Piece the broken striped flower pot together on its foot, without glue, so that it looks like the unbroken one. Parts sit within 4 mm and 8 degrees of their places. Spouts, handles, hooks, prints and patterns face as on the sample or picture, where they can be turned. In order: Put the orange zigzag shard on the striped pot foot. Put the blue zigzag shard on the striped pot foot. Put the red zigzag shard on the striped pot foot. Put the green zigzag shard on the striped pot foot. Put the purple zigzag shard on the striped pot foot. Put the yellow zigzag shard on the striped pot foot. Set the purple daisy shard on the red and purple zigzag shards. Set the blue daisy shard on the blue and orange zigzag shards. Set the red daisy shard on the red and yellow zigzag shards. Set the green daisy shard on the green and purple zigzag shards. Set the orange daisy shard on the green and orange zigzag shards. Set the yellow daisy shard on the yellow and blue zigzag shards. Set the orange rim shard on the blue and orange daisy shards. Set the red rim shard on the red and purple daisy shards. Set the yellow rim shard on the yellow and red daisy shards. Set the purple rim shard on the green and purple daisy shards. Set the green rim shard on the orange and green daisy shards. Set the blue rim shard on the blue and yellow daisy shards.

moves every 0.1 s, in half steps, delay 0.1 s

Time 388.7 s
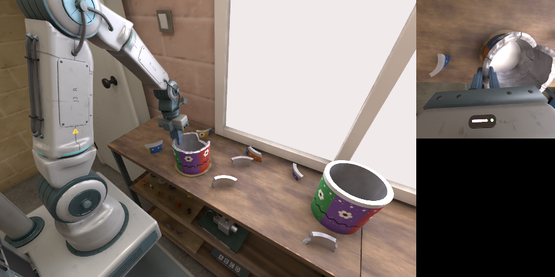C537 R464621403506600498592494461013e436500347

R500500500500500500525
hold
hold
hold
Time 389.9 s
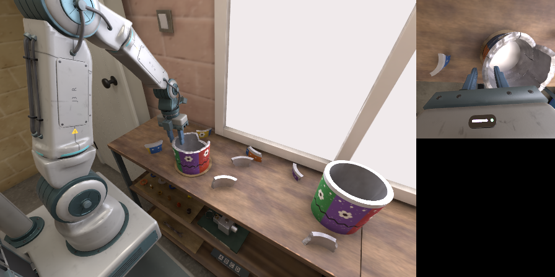C537 R464619403506600498592494461038e435499346

R503454512501504502500
R513462523502510501500
R525476539502518501500
R538488556505526503500
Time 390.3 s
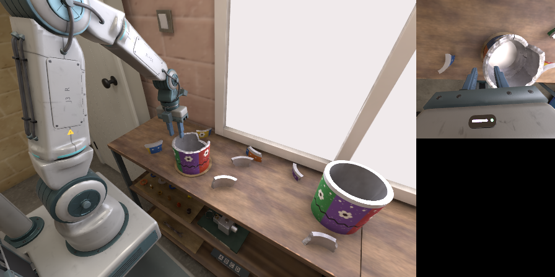C537 R466611406505600499590495456038e434499345

R549496571507534502500
R559502585509540502500
R563510592507542504500
R562526589507540504500
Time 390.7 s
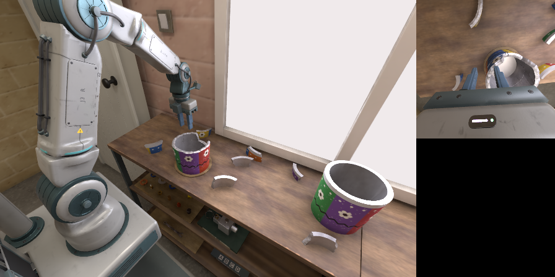C537 R477610422503600502575499434038e443506357

R555544580507538504500
R546560568507532502500
R536568556507526502500
R528564542504520501500
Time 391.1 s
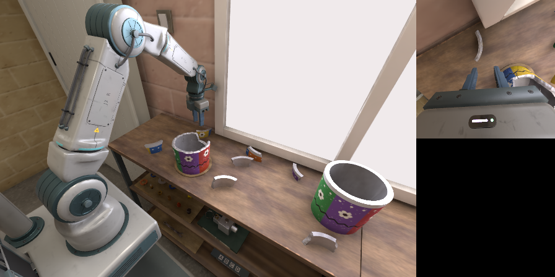C537 R488620438501600506556504417038e452517371

R520550528504514501500
R511536516
R504522507502502499500
R501510504500502500500
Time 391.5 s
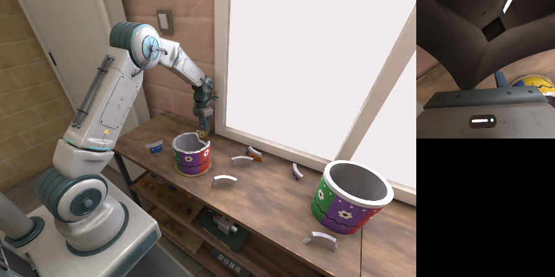C537 R491630444501600508548507413038e455523376

hold
hold
hold
R502504501
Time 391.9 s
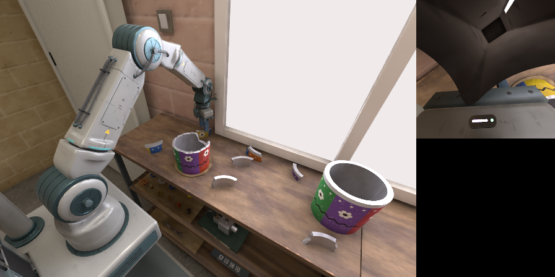C537 R491630444501600508548507412038e455523376

R505514503
R505526503501500498500
R503534503
R501536504
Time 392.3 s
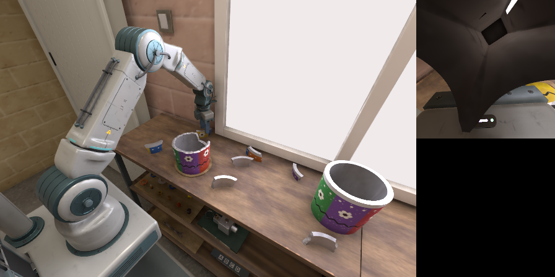C537 R492634445502600509548507412038e456525377

R503536503
R502526501
R501516502
R500506500
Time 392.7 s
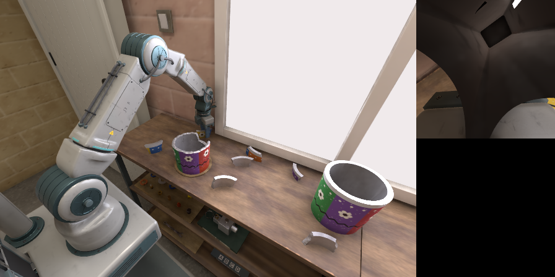C537 R493641446502600509548507412038e457529381

hold
hold
hold
R500500500500500500462
hold
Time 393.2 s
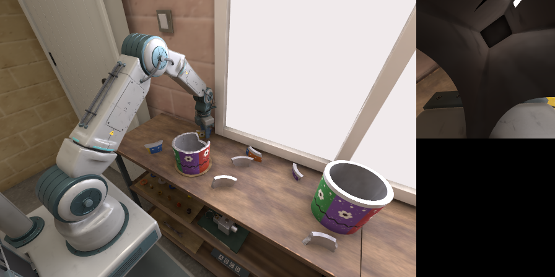C537 R493641445502600509548507412038e457529381

hold
hold
R500498500
R500496500
R500488500
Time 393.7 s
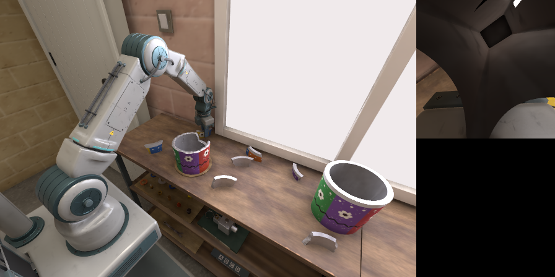C537 R493641445502600509548507412013e457529380

R498480499500498500500
R494464493500490500500
R489448484500478500500
R484432471500462500500
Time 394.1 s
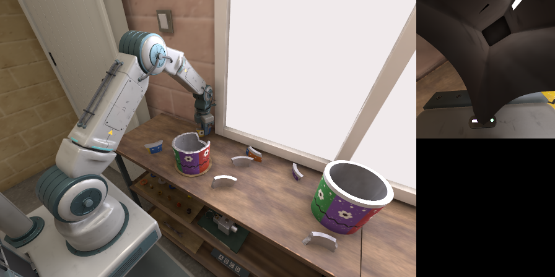C537 R492636445502600509552507415013e456524377

R479424460500448500500
R478418452501436502500
R482418449501430502500
R487424447501426502500
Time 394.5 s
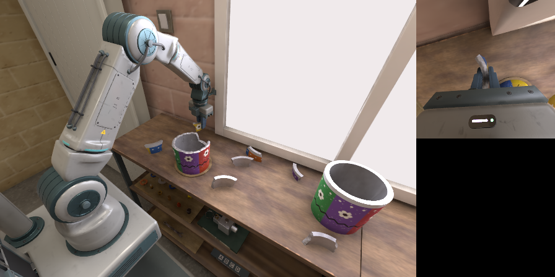C537 R488619436498600509582507442013e454513363

R496430449502426499500
R503436451502426501500
R509444452504426501500
R518468453504426501500
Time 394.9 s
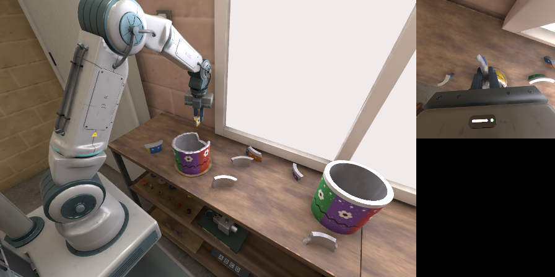C537 R487605425493599508600507493013e453507350

R525496454504428501500
R530526458506430500500
R530548460506436500500
R526556466506448500500
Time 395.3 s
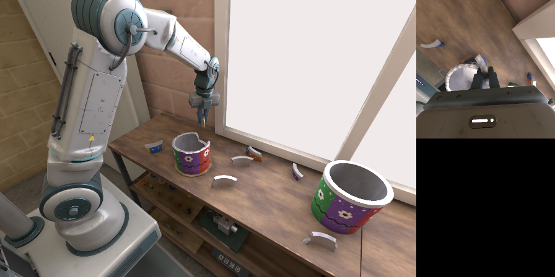C537 R492606416489599507590506544013e459508345

R518554474504460501500
R509540481504476501500
R501526487502488499500
R498512494
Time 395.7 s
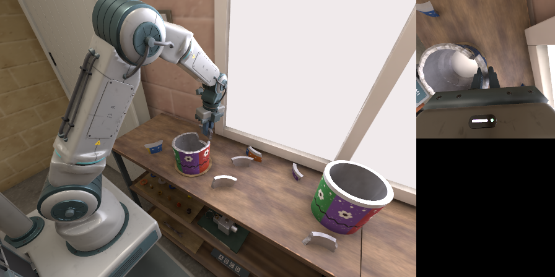C537 R496616411487599507576506564013e465510344

hold
hold
hold
R498500499
R495502495
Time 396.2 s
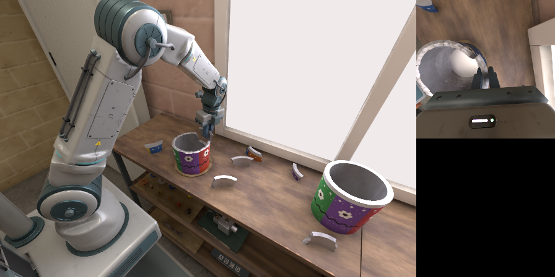C537 R495617410487599507575505566013e465511344

R492502494
R492502494
R492504494
R492506494500498500500
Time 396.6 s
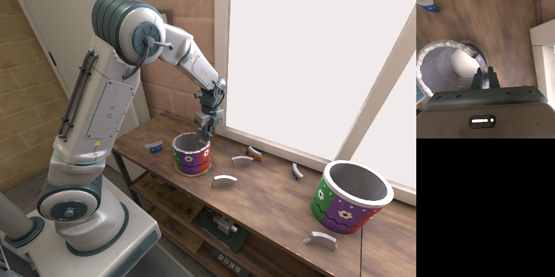C537 R494618409487599507575505566013e464510343

R494506493
R495506495
R495508495
R497510497
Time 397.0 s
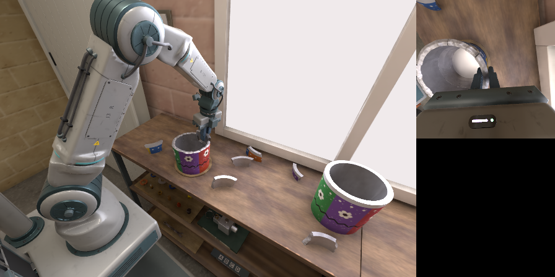C537 R493620408487599507575505566013e464510343

R498510499
R499510498
R499508498
R500506500
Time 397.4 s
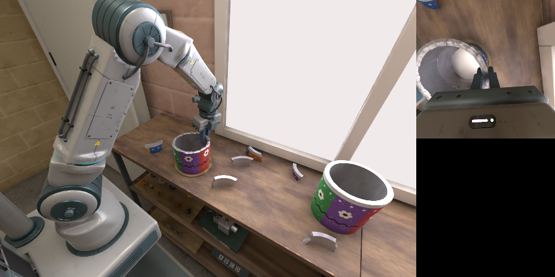C537 R492622407487599507575505566013e464510343

R500504500
hold
hold
R500502500500500500525
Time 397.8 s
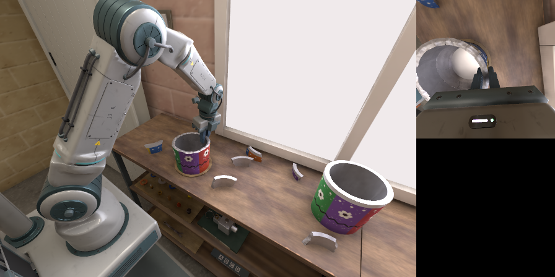C537 R492622407487599507575505566013e465510344

R500500500
hold
hold
R502498499
R502496499
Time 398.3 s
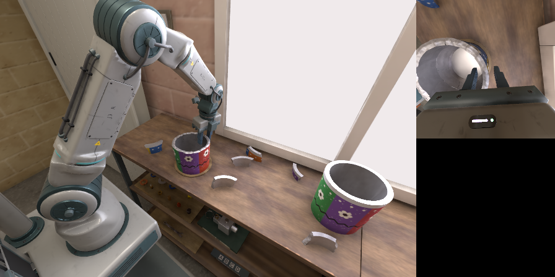C537 R492622407487599507575505566038e465510344

R502490499
R501480498
R503464497
R505450496
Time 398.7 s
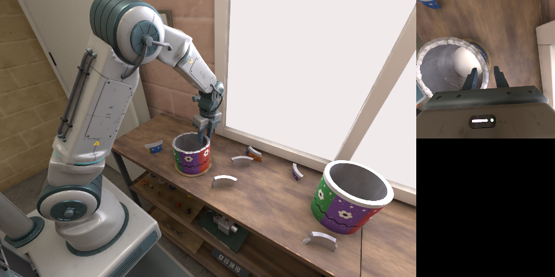C537 R493618407487599507575505566038e463509342

R508448498
R512454497
R522472496
R536492496499500498500
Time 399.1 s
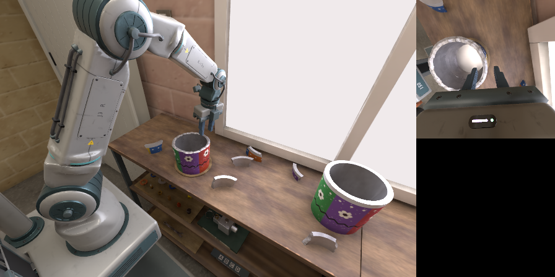C537 R495609406487599507575505566038e460507340

R557510495
R573522492499502498500
R590534489501502496500
R601540491500502494500e564546505
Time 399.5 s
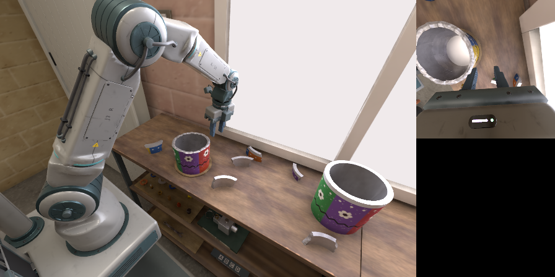C537 R510613405489599507575503566038e468512341

R607542489498502494500
R609544488498502494500
R603542488500502494500
R591536491500502494500
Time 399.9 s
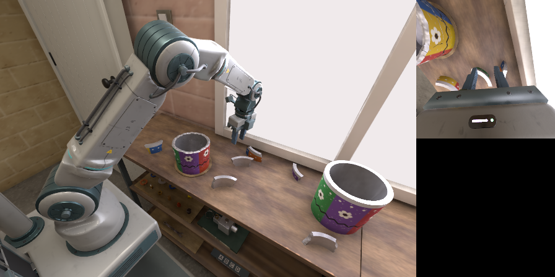C537 R533622402493600506576501564038e482524343

R573528492
R555524495501500496500
R532522497
R515518500
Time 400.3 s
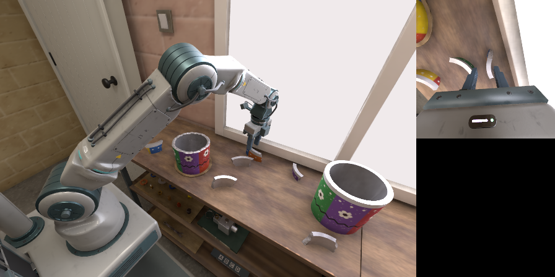C537 R545627401496600507577499564038e489532344

R502510501
hold
R500500500
hold
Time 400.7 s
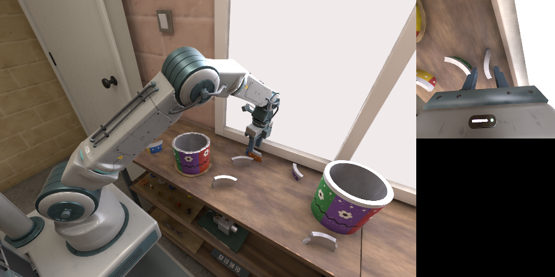C537 R546628401496600507577499564038e489532344

hold
R500506500500498500500
R502516501
R502530501500496500500
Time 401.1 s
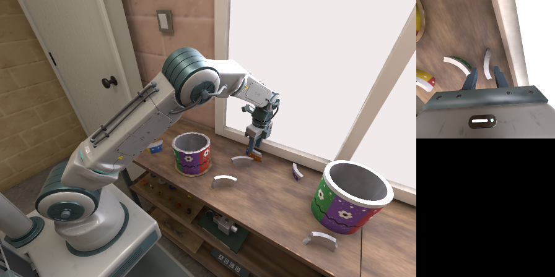C537 R546630401496600507576499565038e490533345

R501542502
R499544502
R499540502
R498530501
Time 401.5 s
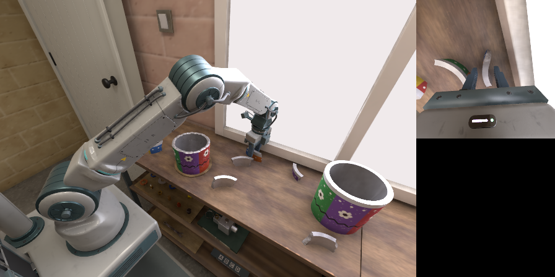C537 R546639402496600506575499566038e492538346

R500520500
hold
R500502500
hold
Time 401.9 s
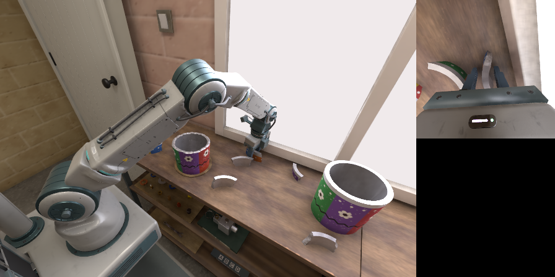C537 R546641402496600507575499566038e493539347

hold
R500500500500500500462
hold
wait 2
R500498500
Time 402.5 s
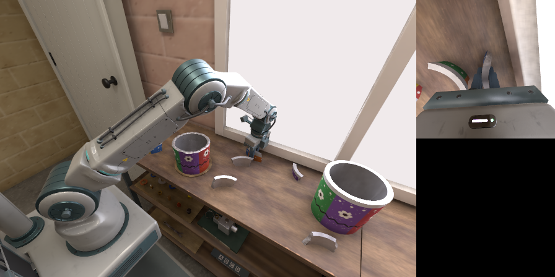C537 R546641402496600507575499566013e493539347

R500496500
R500490500
R498480501500502500500
R487468506500508500500
R472456510498516501500
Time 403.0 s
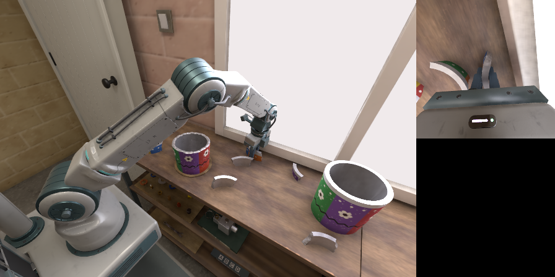C537 R546639402496600507576499565013e491536346

R451448518496526501500
R432446525496536499500
R418442533496544499500
R408438536494550500500
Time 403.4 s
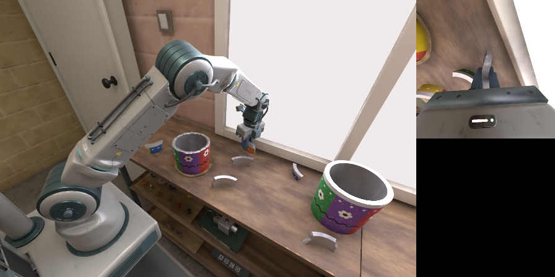C537 R534628407498600505588500547013e480525349

R407438538494552500500
R405440541494552500500
R406442543496552499500
R405442541496554499500
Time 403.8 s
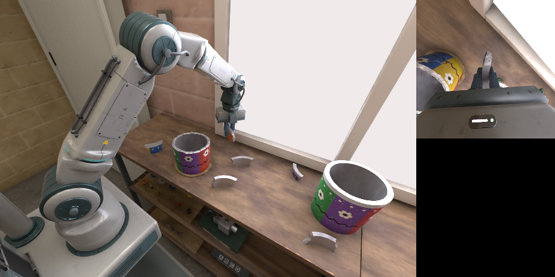C537 R514615415500600502599500511013e464514354

R402444536496556499500
R395448527497556497500
R391460512497558497500
R388476494497560497500
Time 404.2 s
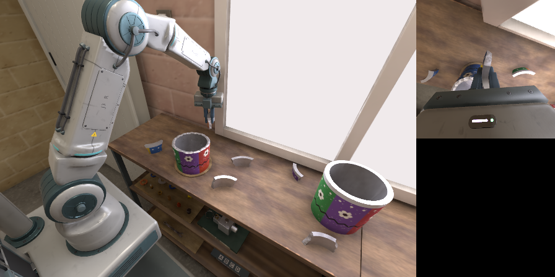C537 R492604422502600500595498470013e448506354

R394492478497556497500
R404504469497550497500
R424514465498540499500
R443518468498530499500
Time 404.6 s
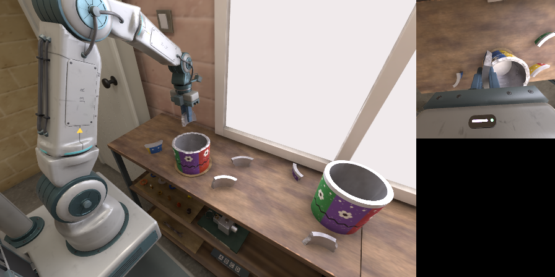C537 R471603417504600497577495436013e435501349

R468518476499520498500
R486516485499510498500
R496510493500504500500
hold
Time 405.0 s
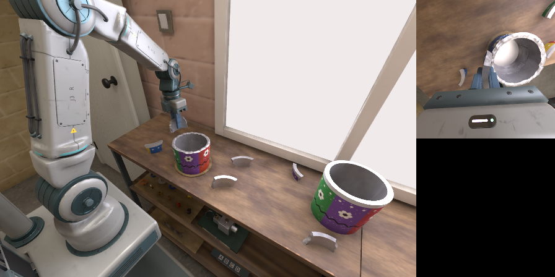C537 R465607412505600496568494427013e433500348

hold
hold
hold
R503500497
R507502494
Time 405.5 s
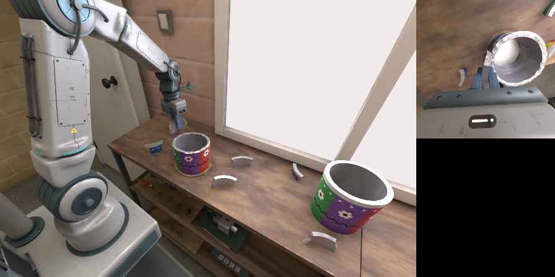C537 R465607412505600496568494427013e433500348

R506502492
R507502494
R507502494
R507504494
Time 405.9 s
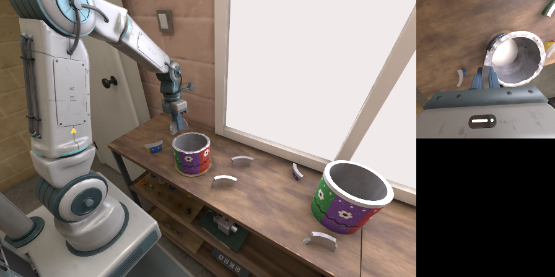C537 R466608411505600496568494427013e434500347

R507504494
R507506494
R505506495
R505508495
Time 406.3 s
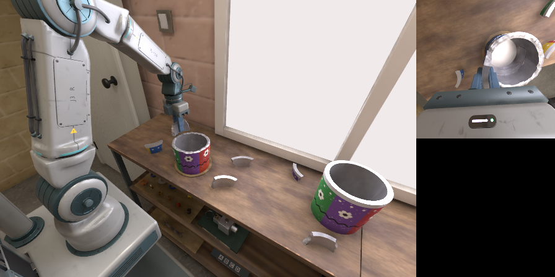C537 R467609410505600496568494427013e434500347

R503508497
R501510498
R501508498
R499508498
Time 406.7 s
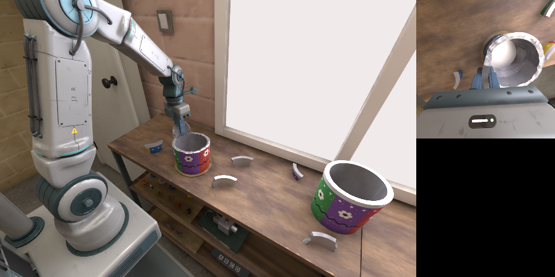C537 R468611409505600496568494427013e435500348

R500508500
R500506500
R500498500
hold
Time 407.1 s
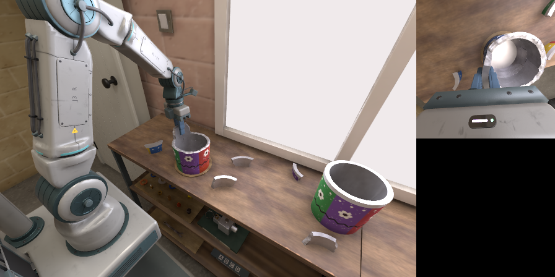C537 R468612409505600497568494427013e435500348

hold
hold
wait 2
R500500500500500500525
hold
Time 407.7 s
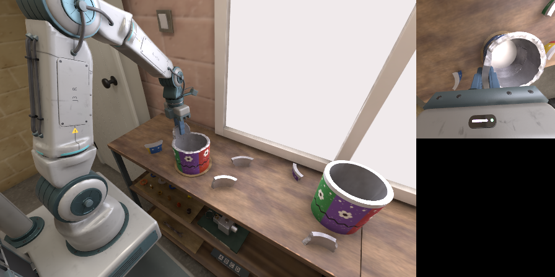C537 R468612409505600496568494427017e435500348

hold
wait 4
R500498500
R500494500
R500486500
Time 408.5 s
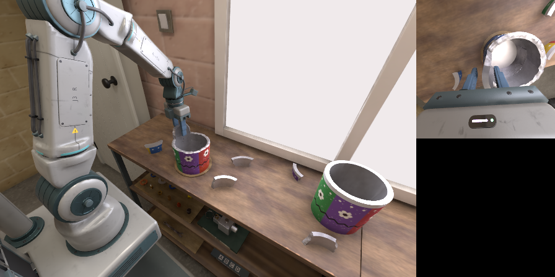C537 R468612409505600496568494427038e435500348

R500474500
R498456501
R498444501
R498444501
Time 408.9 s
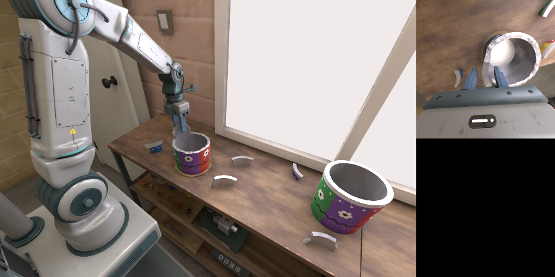C537 R468605409505600496568494427038e432498344

R505456496500496500500
R519474484498488499500
R535492468495480497500
R551506453495472495500
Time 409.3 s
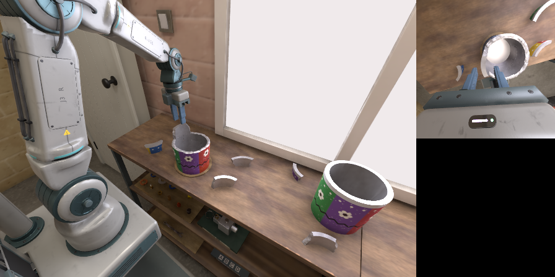C537 R470597407506600495572493431038e431497341

R566514440494464493500
R580520428492456494500
R588526420488450495500
R591528417486448494500
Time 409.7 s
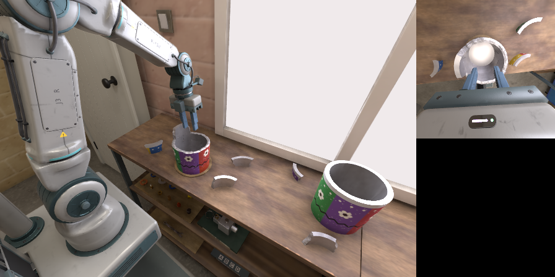C537 R485600393512599493588486454038e433497338

R591528417486446494500
R593528416486446494500
R593530416484448494500
R593530416482448495500
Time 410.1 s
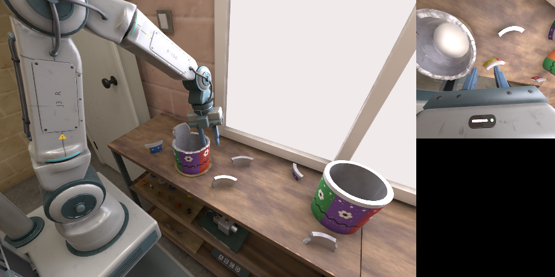C537 R505606376519597488598480493038e440498337

R591530417482448497500
R592528414482450497500
R592528414481450497500
R593530416479448498500
